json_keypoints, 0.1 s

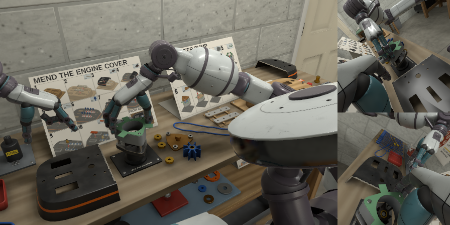R 685 138 142, 0 4 -100, 6 100 4, 96, tips 22 2 153, 30 118 155, 5 119 154. L 719 382 159, 0 -4 -100, 1 100 -4, 79, tips 21 9 153, 21 -128 153, 9 -54 93. Camera -56 305 632, 80 -33 -51, -39 -92 -2
{"right": {"points": [685.8, 134.1, 262.4, 682.0, 80.5, 140.4, 688.5, 196.4, 144.6], "thumb": [21.9, 1.8, 153.3], "index": [30.4, 117.8, 154.8], "middle": [5.4, 118.9, 154.3]}, "left": {"points": [719.1, 387.1, 278.4, 719.2, 431.5, 156.4, 718.5, 332.3, 160.7], "thumb": [21.4, 8.9, 152.9], "index": [21.4, -127.6, 153.4], "middle": [8.6, -54.1, 93.1]}}

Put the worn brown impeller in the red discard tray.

{"right": {"points": [685.8, 134.1, 290.6, 682.5, 87.7, 168.9, 688.2, 189.0, 172.5], "thumb": [21.7, 13.7, 154.5], "index": [30.1, 110.5, 155.6], "middle": [6.3, 112.8, 154.3]}, "left": {"points": [718.6, 387.1, 278.8, 718.7, 424.4, 157.0, 718.1, 339.5, 160.7], "thumb": [21.3, -2.5, 153.3], "index": [21.4, -118.0, 154.9], "middle": [8.8, -53.9, 93.1]}}
